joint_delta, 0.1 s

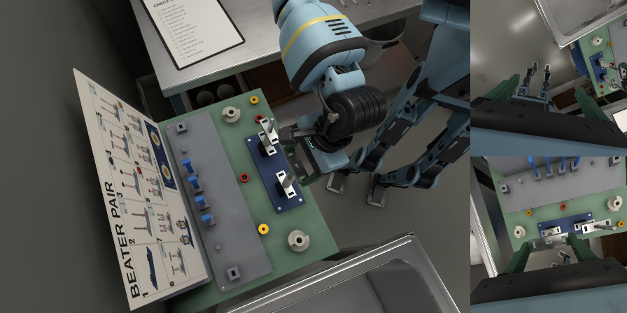R joints 101 79 -94 122 72 -86 92, 390 -428 1017, 17 -19 -97, -74 -67 0, 75. L joints 118 0 -71 85 -74 110 -90, 360 -61 1255, 0 0 -100, 0 -100 0, 110. Torso joints 502. Base. Camera 623 -480 1629, -31 -13 -94, -34 94 -1

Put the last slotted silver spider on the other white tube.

R485498493496488516504490 L500500500501500500500500 B500500500
